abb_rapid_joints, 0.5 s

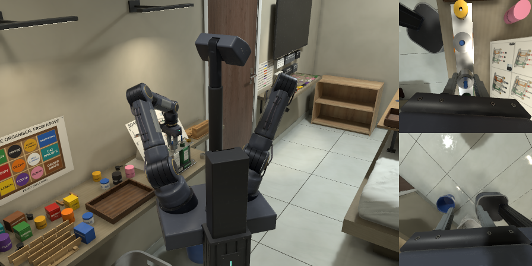R joints 34 15 8 95 -22 63 70, 402 -441 196, 0 0 -100, -100 -4 0, 55. L joints -13 38 10 90 -28 63 158, 489 85 168, 0 0 -100, 85 52 0, 37. Torso joints 580. Base. Camera -1138 338 982, 88 -22 -41, -25 -97 -2
T_ROB_R: MoveAbsJ [33.8,15.1,8.2,94.6,-22.3,63.1,70.4], vmax, fine, tool0;
T_ROB_R: g_MoveTo 55.1;
T_ROB_L: MoveAbsJ [-12.6,38.2,10.0,90.3,-28.5,62.6,158.2], vmax, fine, tool0;
T_ROB_L: g_MoveTo 36.7;
Set_torso [580.0];
Set_base [0.0,0.0,0.0];

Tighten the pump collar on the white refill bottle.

T_ROB_R: MoveAbsJ [33.8,15.1,8.2,94.7,-22.3,63.0,70.4], vmax, fine, tool0;
T_ROB_L: MoveAbsJ [-5.9,39.8,19.5,90.3,-34.2,64.6,117.5], vmax, fine, tool0;
T_ROB_L: g_MoveTo 0.4;
Set_base [0.0,0.1,0.0];
